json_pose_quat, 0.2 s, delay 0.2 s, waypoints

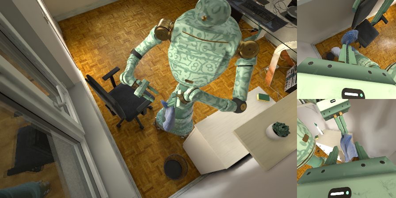R 354 -182 1278, 11 92 -38, 99 -12 0, 52. L 364 -72 1259, 11 -55 -83, -98 -19 -1, 4. Camera 848 -23 2236, -43 -17 -89, -36 93 -1
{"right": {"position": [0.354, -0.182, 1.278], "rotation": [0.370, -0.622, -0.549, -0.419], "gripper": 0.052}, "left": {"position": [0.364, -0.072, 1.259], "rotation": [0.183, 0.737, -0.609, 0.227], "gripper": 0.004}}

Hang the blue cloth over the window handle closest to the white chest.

{"right": {"position": [0.359, -0.149, 1.265], "rotation": [0.370, -0.622, -0.546, -0.421], "gripper": 0.050}, "left": {"position": [0.364, -0.072, 1.258], "rotation": [0.183, 0.737, -0.609, 0.228], "gripper": 0.000}}
